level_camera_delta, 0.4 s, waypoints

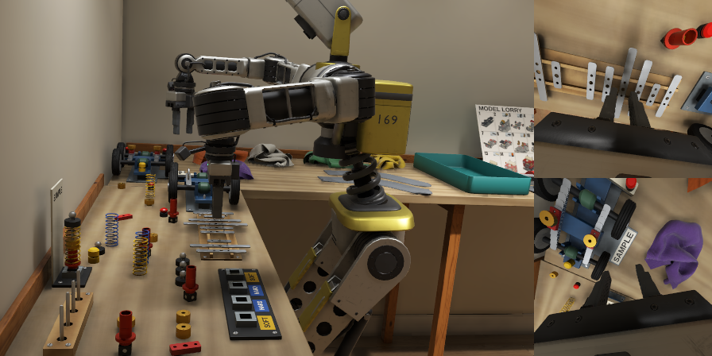R -252 234 1758, 0 100 0, 63 0 77, 44. L -91 340 1214, 0 100 0, -15 0 99, 21. Base. Camera 384, 1 21 98, 100 -7 0

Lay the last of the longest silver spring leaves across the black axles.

R500500500 L499522499500500500500 B500500500
